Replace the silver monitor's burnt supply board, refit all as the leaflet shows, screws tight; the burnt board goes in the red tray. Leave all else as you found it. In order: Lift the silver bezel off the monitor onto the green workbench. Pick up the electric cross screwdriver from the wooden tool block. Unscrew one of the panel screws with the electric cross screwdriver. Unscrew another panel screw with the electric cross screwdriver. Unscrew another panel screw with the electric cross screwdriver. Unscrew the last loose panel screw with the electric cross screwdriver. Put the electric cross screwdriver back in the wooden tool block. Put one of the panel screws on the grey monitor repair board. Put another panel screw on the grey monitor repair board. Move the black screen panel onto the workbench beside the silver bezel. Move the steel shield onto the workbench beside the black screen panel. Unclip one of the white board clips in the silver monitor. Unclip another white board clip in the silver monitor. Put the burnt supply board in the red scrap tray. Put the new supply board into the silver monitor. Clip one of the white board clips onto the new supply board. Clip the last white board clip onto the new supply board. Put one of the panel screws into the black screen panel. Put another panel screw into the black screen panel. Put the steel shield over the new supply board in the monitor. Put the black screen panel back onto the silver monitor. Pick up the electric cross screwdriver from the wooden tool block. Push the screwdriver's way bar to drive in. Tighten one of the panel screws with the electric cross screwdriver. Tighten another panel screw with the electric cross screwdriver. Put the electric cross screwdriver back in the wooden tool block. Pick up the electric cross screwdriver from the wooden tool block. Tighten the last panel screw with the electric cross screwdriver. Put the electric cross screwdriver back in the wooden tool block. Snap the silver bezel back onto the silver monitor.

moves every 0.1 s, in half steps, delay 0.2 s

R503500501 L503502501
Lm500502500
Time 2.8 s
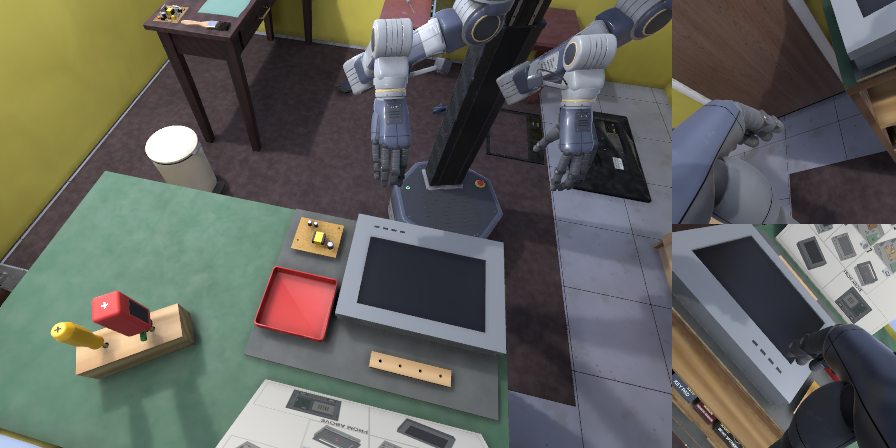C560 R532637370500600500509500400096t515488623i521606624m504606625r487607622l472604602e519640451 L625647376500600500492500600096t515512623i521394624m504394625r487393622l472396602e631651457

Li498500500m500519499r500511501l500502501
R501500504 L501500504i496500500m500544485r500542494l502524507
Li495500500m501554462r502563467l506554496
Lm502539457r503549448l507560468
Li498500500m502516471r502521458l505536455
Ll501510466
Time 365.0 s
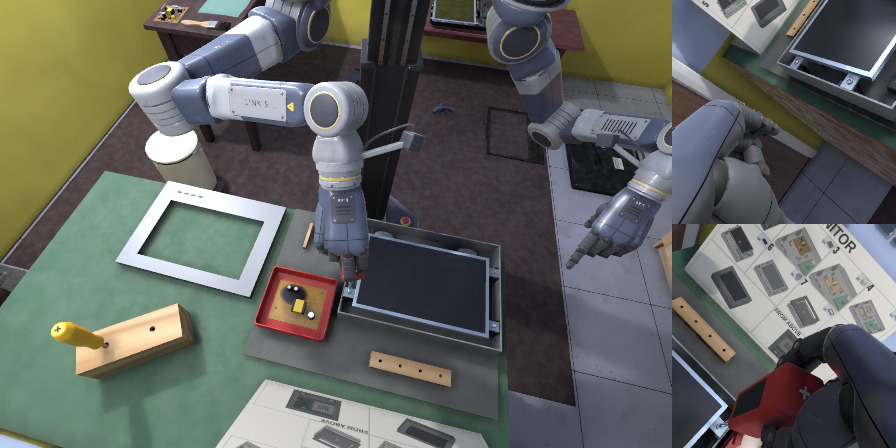C560 R509623305504600500508500400036t514520624i524570625m506571625r490543556l478542551e432590359 L626648326500600500561500579072t515513623i515394624m506456575r490460566l479461560e635642405

hold
Rt510542483i497480494m499481492
hold
hold
R499498503499494498500
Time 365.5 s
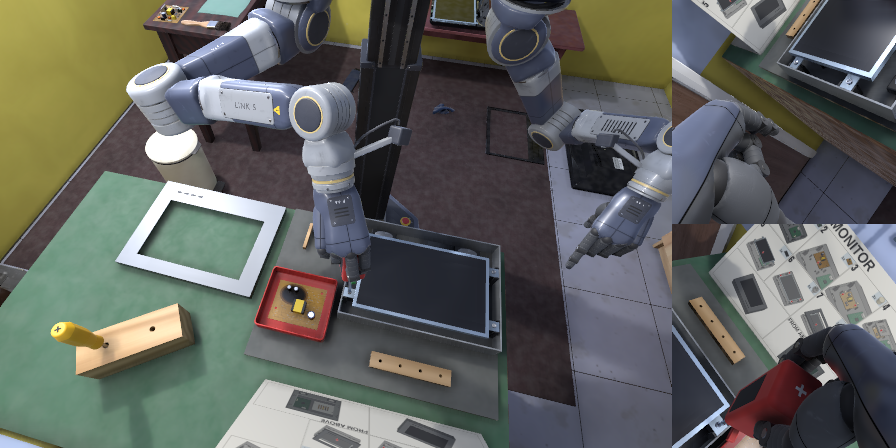C560 R508623305503600501521500402035t519520624i523571625m506570625r490543556l478542551e430592361 L626648326500600500561500579072t515513623i515394624m506456575r490460566l479461560e636643405

R499496503499488498500t508542483
R499496503500486500500
R501496502500484500500e495496504
R501496502500484500500t504541484m499482493
R499494503500484500500
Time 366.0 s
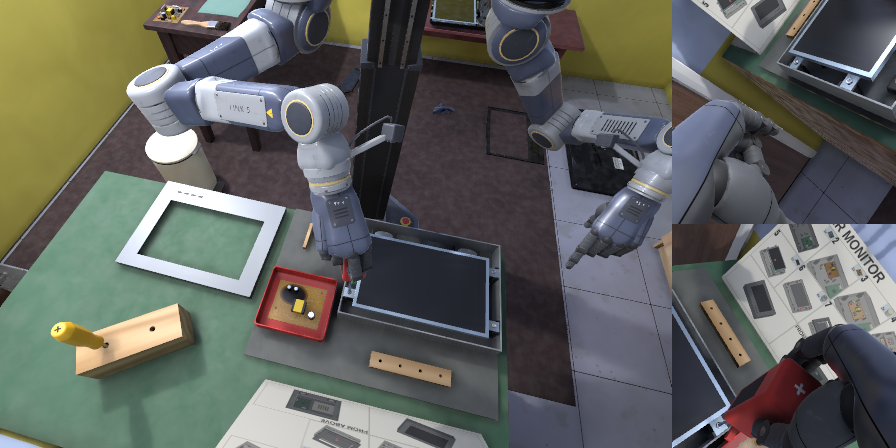C560 R508623305504600501532500405035t522520624i522572625m506569625r490543556l478542551e429593362 L626648325500600500561500580072t515513623i515394624m506456575r490460566l479461560e636643405

R499494503499484498500t500541484
R499496503499484498500
R499498503502490499500t496540484i500478493m500485493
hold
Rt495540484m501484493
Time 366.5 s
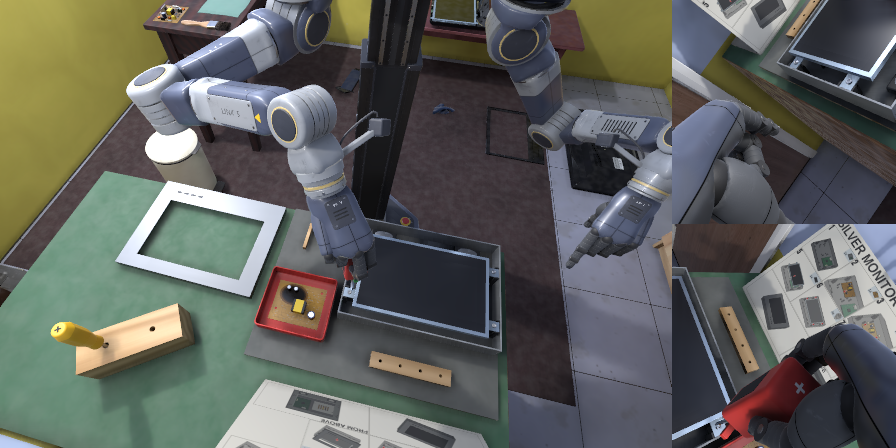C560 R509622305504600501546499411034t525521624i521572625m505568625r490543556l478542551e428594364 L626648326500600500561500580072t515513623i515394624m506456575r490460566l479461560e636643405

hold
hold
R499468504
R492442503t500540485i498479494m499481492e501460496
R462450495
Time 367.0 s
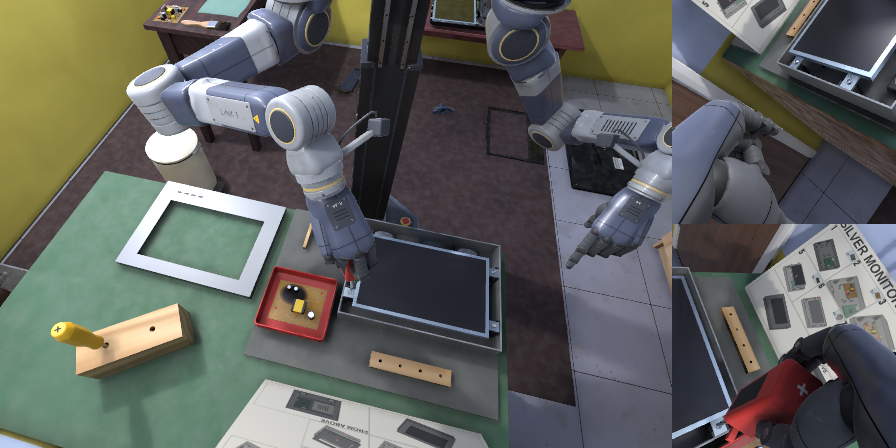C560 R508621305504600502546500411035t518521624i523572625m506571625r490543556l478542551e428594364 L626648326500600500561500580072t515513623i515394624m506456575r490460566l479461560e636643405

R427470486
R401488480500498500500
R394498478
R394504478500498500500t501540484e472514540
R395502480e478508533
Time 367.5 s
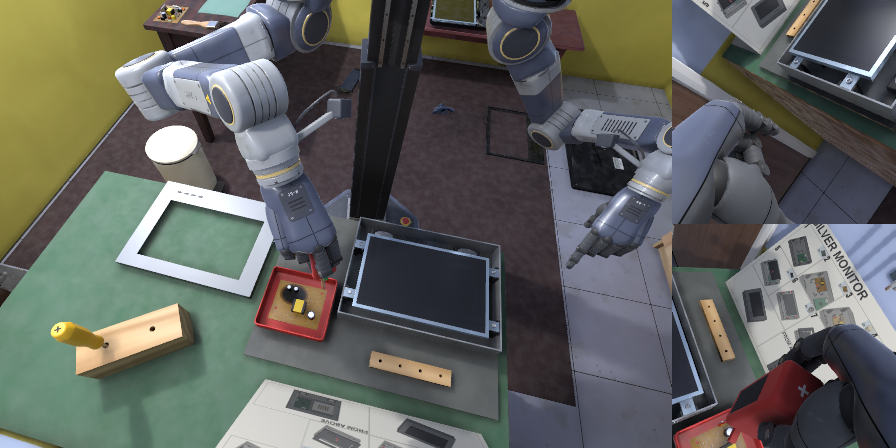C560 R492612301504600502547500412035t516521624i523571625m506571625r490543556l478542551e423591369 L626648326500600500561500580072t515513623i515394624m506456575r490460566l479461560e635643405

R397502480500498500500e481506530
R397502480e487502522
R394502478499498503500e491502516
R394502478e494496508
R397502480500498500500e498496505
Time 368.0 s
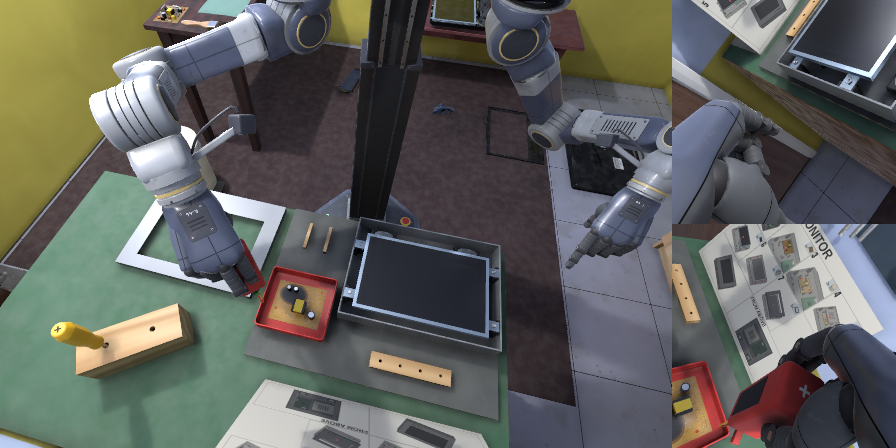C560 R463613294504600502548500413035t513521624i523571625m506572625r490543556l478542551e417595378 L626648326500600500561500580072t515513623i515394624m506456575r490460566l479461560e636643405

R397500480e501490497
R399502479499498503500e504482488
R399502479499498503500e508480482
R399502479500498500500e515474471
R401500480498498501500e520468461
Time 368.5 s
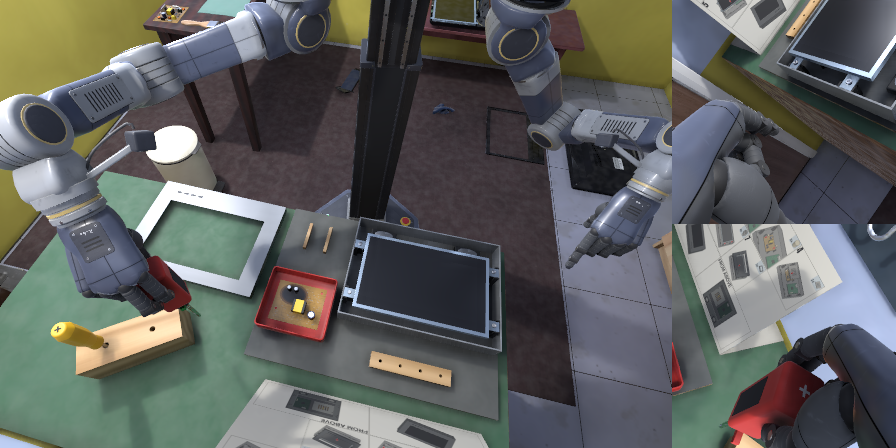C560 R434614288503600502550500414035t513521624i523571625m506572625r490543556l478542551e416593379 L626648326500600500561500580072t515513623i515394624m506456575r490460566l479461560e636643405

R418500485499498503500e522464460
R438500488
R469498496
R494498500
hold
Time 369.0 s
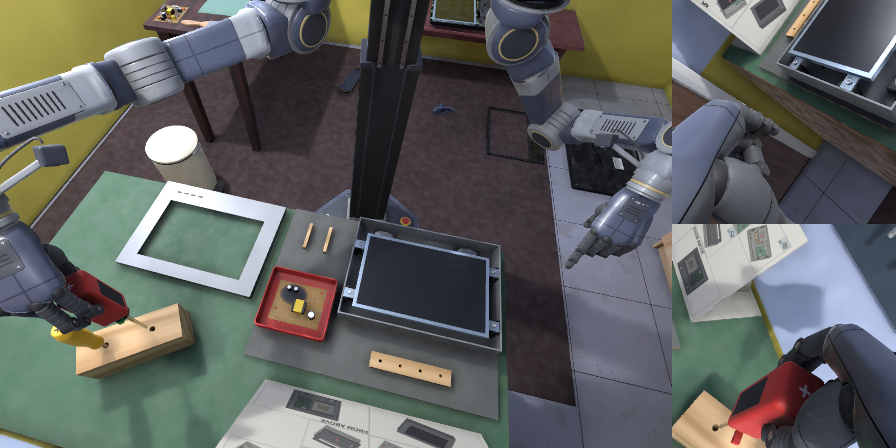C560 R412614282503600502552500414035t512521624i523571625m506572625r490543556l478542551e421586371 L626648326500600500561500580072t515513623i515394624m506456575r490460566l479461560e636643405

Rt506540484m500479491
R501498504
hold
R504498505
hold
